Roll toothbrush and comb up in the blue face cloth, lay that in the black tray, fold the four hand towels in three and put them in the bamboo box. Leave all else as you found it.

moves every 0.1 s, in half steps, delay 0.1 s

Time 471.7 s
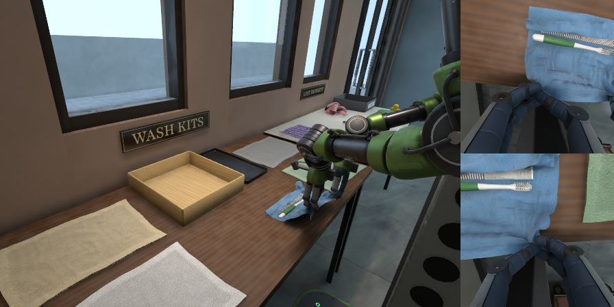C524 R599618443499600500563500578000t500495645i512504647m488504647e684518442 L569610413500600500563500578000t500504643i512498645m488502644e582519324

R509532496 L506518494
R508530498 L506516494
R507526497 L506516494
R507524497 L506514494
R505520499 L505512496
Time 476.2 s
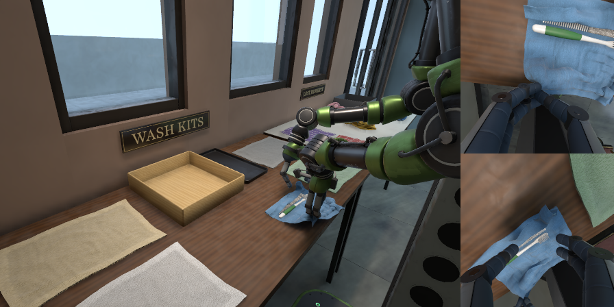C524 R569616461524595480595482527059t500461646i512538647m488537647e648530448 L571615412500600500563500578000t500504643i512498646m488502644e579520324

R484518511
R489518507
R495520504
R497518501500500500500
R500512500
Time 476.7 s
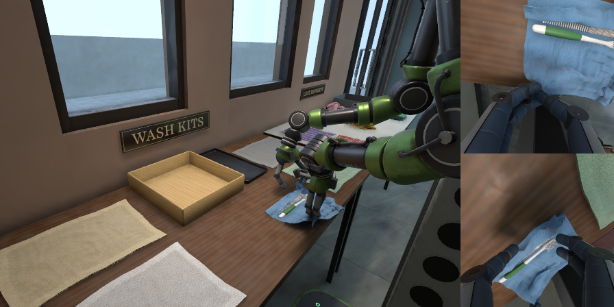C524 R566620464526594478595478522059t500461646i512538647m488537647e641531450 L571615412501600500563500578000t500504643i512498646m488502644e579520324

hold
hold
hold
R503502499
R505504496
R508508495
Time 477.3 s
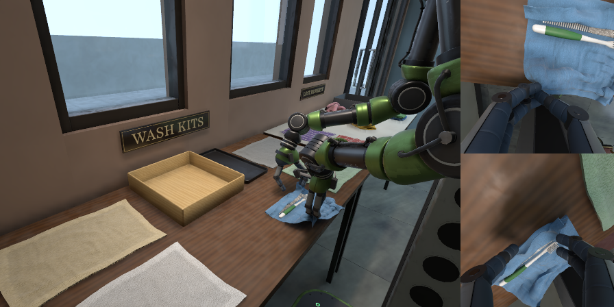C524 R565622464526594478595478522059t500461646i512538647m488537647e641531451 L571615412501600500563500578000t500504643i512498646m488502644e580520324

R511510493
R513508489
R516506489
R517502487
R518500485
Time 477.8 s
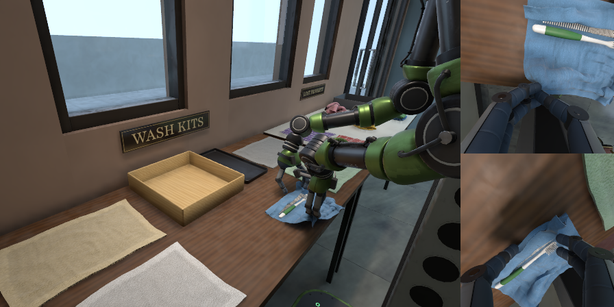C524 R568624462527594478595478522059t500461646i512538647m488537647e642531450 L571615412501600500563500578000t500504643i512498646m488502644e580520324

R518500485
R519500483
R518498485
R518498485
R518498485
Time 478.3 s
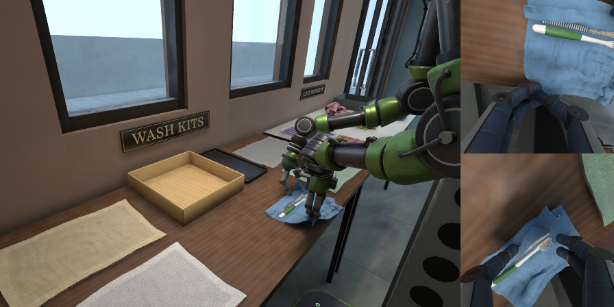C524 R571624459526594478595478522059t500461646i512538647m488537647e647530449 L571615412501600500563500578000t500504643i512498646m488502644e580520324

R518498485
R518498485
R519498483
R517498482
R516496484
